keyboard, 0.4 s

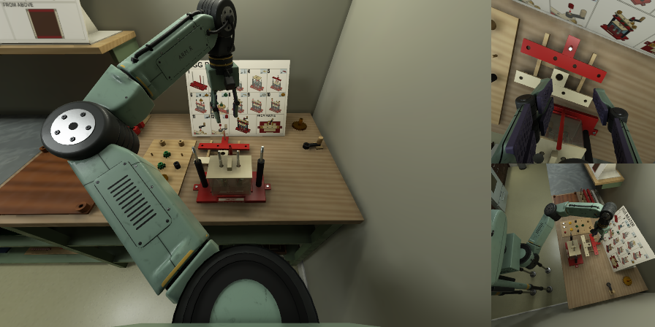R -66 302 500, 0 100 -1, 94 0 35, 52. Base. Head 0 48. Camera 475, 0 74 67, 100 0 0

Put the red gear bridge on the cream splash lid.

> a12 f42 w36 e16
